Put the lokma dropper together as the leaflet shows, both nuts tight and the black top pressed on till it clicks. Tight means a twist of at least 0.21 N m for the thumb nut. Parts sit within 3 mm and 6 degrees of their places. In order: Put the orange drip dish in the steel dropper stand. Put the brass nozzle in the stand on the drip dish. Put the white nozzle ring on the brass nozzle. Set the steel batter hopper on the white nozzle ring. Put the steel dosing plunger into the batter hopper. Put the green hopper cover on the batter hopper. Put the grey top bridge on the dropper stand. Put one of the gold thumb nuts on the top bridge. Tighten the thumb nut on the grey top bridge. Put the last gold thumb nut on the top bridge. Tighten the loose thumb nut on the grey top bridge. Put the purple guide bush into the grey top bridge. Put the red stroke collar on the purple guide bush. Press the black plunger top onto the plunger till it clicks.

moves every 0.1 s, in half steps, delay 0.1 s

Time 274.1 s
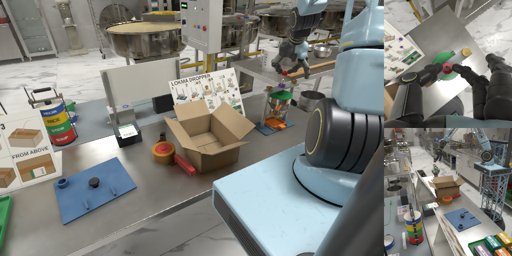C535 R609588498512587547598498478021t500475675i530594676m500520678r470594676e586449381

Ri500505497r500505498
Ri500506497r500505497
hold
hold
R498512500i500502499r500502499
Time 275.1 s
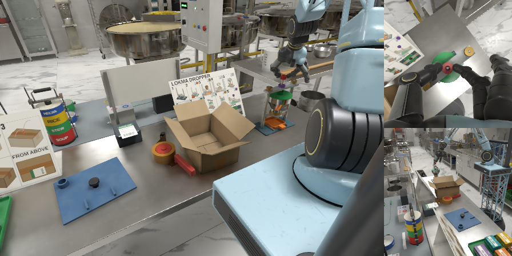C535 R609593498512587548598499478022t500475676i530602673m500520677r470602673e586450384

R500528500
R500534500
R500528500
R500518500
hold
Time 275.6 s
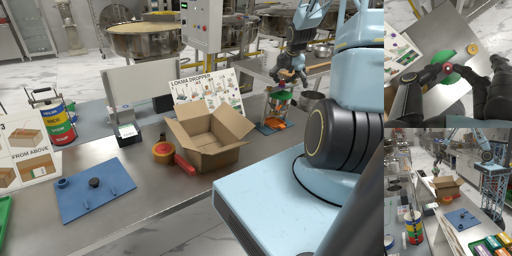C535 R609600498512587548598499478022t500475676i530602673m500520677r470602673e586453390

hold
Rt500504499m500492498r500499501
R500502500t500505498i500497502m500491497r500497502
Rt500504499m500493498
Rt500501500i500499500m500498500r500500499
Rt500499500i500502499m500501500r500502499
hold
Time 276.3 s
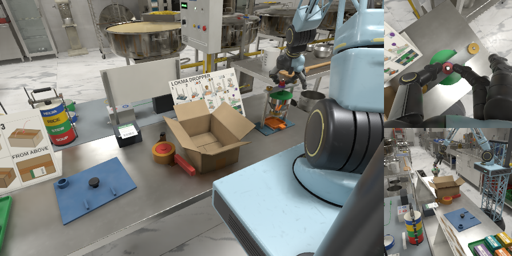C535 R609601498512587548598499478023t500475676i530599674m500521678r470600674e585453390

Rt500499500m500501500
Rt500499500m500501500
Rt500496500m500503500
Rt500493500i500507496m500508500r500507495
Rt500493500i500515491m500509500r500515490
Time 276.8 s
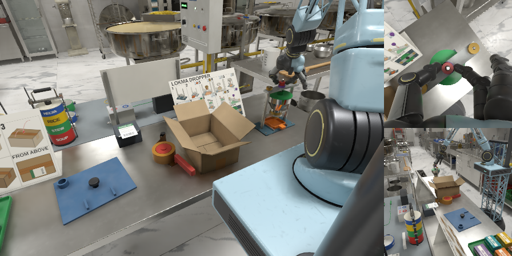C535 R609601498512587548598499478031t500471676i530603672m500525678r470603672e585454390

Ri500516489r500516490
Ri500513490r500512492
Ri500505496r500508493
R500496500t500498500m500502500r500505496
R495480497t500495500i500505496m500505500
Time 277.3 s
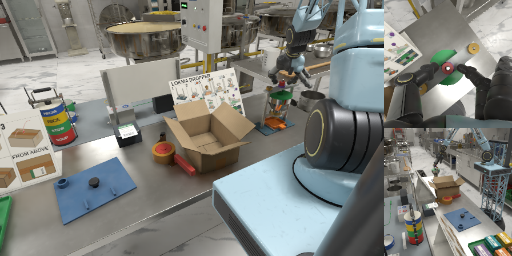C535 R609601498512587548598499478043t500466676i530619662m500532678r470619662e585453390

R486464493t500494500i500505496m500506500
R469464481498494500500i500504496r500505496
R450476471496488501500
R435488462496486501500r500502498e501482463
R422492457496484501500e497482464
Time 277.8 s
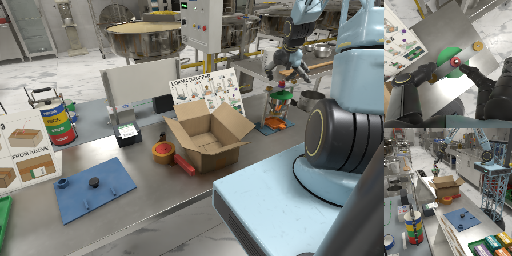C535 R598594492509588547599499485054t500460676i530624657m500538678r470625657e584448381

R405490449496480501500e488480460
R391490442495478503500e481480457
R386490437494476501500e479480456
R385492436494476501500
R383492436492476502500
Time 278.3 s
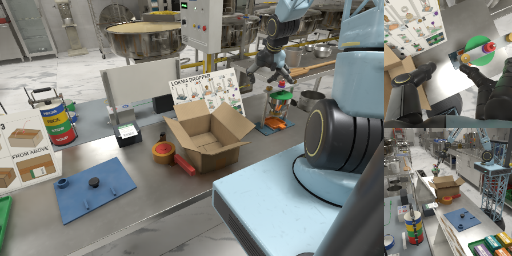C535 R570591477499589545600499505054t500460676i530625657m500538678r470625657e577443369

R384494438492476502500
R384496438494476501500
R384496438496476501500
R383496436498476500500
R383498436498476500500
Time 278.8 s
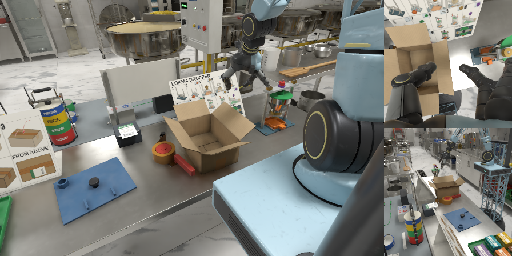C535 R542590462491591541597499524054t500460676i530625657m500538678r470625657e571440362

R383502436499476502500
R382502438499476502500e483498490
R384502438498476500500
R384500438498476500500
R381502436499474502500
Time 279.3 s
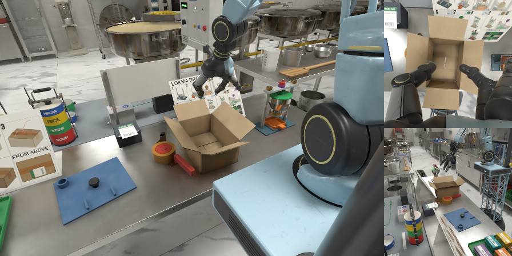C535 R507590444482591537589499547054t500460676i530625657m500538678r470625657e562439356

R383502436499476502500
R384502438499476502500
R384504438500476502500e468506514
R391512440500476502500e464510523
R395518443499476502500e457514525
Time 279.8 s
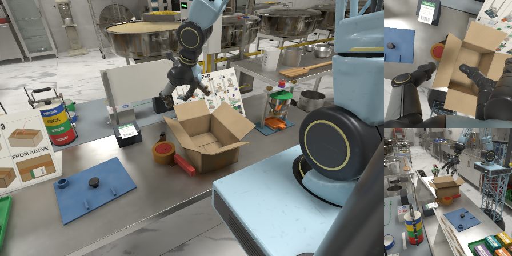C535 R476591428474591532576499565054t500460676i530625657m500538678r470625657e553440358

R407526449499480502500e450516525
R419530456500484502500e447516519
R428532460500486502500e444518514
R436536464500486502500e440518508
R443538469501488504500e439518503
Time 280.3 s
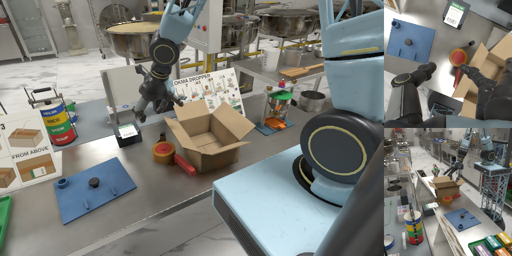C535 R454599416469591527565500576054t500460676i530625657m500538678r470625657e538445362

R447538470501490504500e435518495
R450538471502490501500e432520490
R450540471502490501500e430522482
R452542473500490502500e428524476
R453540475500490502500
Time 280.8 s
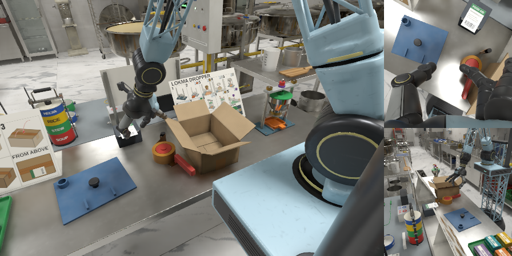C535 R440610408465590525558500582054t500460676i530625657m500538678r470625657e520451361

R451542475502490501500
R445548470502488501500
R440552467500488502500
R436558464501488504500
R422570459503484503500
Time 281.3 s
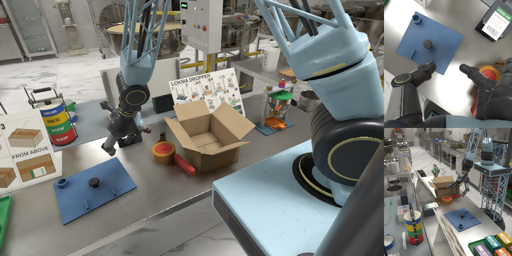C535 R426622401462590522550500587054t500460676i530625657m500538678r470625657e504458355

R414574453503482503500
R422572457501484504500
R439560468501488504500
R456548480500492502500
R469536491500494502500
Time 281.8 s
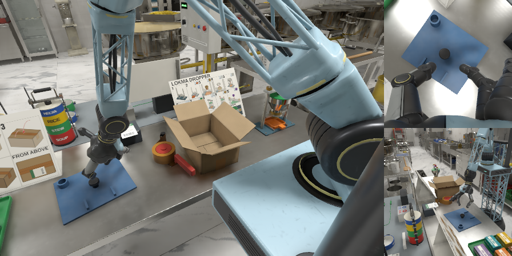C535 R406641391457589517537500593054t500460676i530625657m500538678r470625657e479477348

R482526502
R490518502
R494510499
R496506501
hold
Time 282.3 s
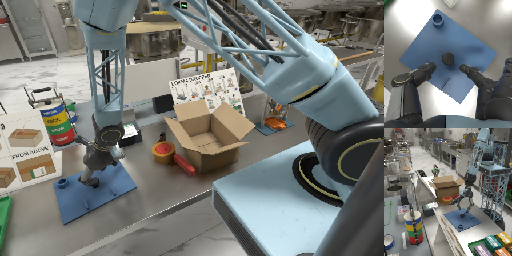C535 R402646391456588516535500593054t500460676i530625657m500538678r470625657e475482347

hold
hold
R493518504502500500500
R483538506
R477544508
R480536509
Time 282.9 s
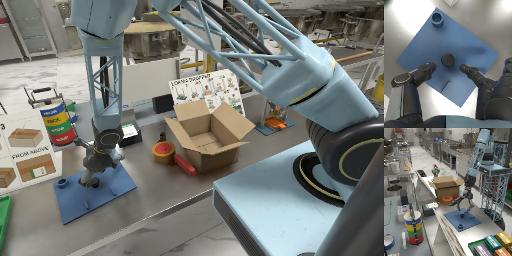C535 R400651392457588517535499594054t500460676i530625657m500538678r470625657e470488347

R485530508
R487528505
R492518502
hold
hold
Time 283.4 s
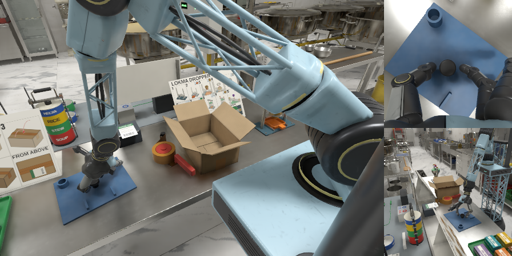C535 R396658393457588517535500593054t500460676i530625657m500538678r470625657e467493348

Rt500502500m500499500
Rt500505500m500495500
Rt500508500m500492500
Rt500511500m500490500
Rt500511500m500489500
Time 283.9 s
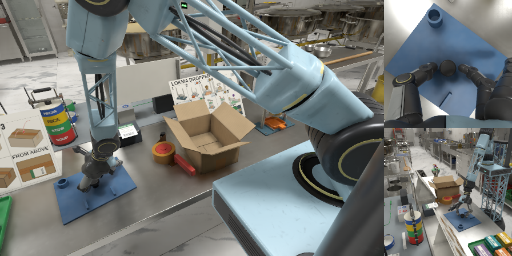C535 R396658393456588517535499593044t500465676i530625657m500532678r470625657e467493348

Rt500505499i500498502m500493499r500498502
Rt500511496i500494505m500483494r500494505
Rt500518493i500493506m500471488r500493506
R500498502t500519493i500492506m500470488r500492506
R500486500t500521493i500492506m500469488r500492506
